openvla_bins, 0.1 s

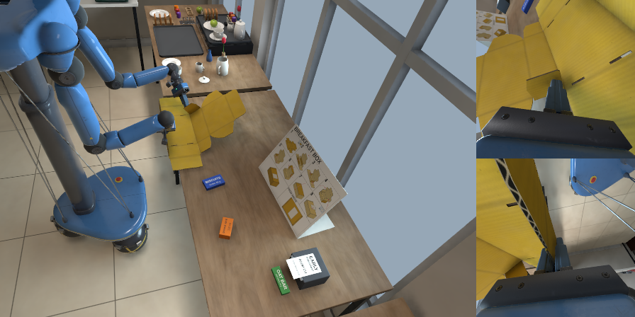R -383 -144 1646, -25 16 95, -95 13 -27, 7. L -291 -298 1792, 37 93 2, -73 28 62, 0. Base. Camera 1971, 9 -68 -73

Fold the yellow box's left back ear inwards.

128 128 128 128 128 128 0 120 122 133 135 154 126 0 128 128 128
